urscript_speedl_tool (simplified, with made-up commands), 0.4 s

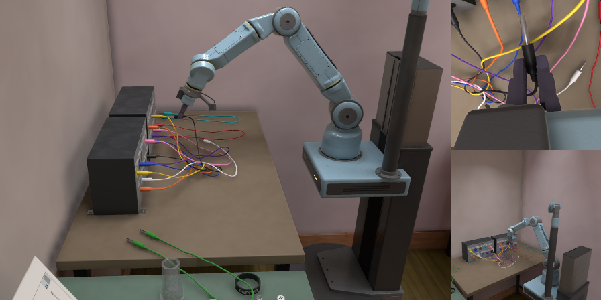R -155 591 1549, -42 91 0, 1 1 100, 12. Base. Camera 748, 1 43 90, 100 -1 0

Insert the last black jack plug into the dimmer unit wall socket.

speedl(in_tool([0.018, 0.071, 0.007, -0.10, 0.00, 0.22]), a=5)
rq_move(255)
set_base([0.000, 0.000, 0.000])
